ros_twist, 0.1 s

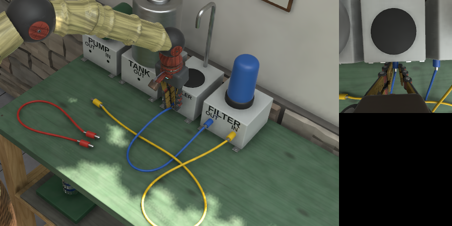R 595 -462 63, 17 -4 -98, -30 -95 -1, 17. Camera -572 -788 1229, 68 20 -71, 34 -94 7

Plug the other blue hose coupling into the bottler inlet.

twist: {linear: {x: -0.029, y: 0.012, z: -0.015}, angular: {x: 0.00, y: 0.00, z: 0.00}}
gripper: {position: 0.000}
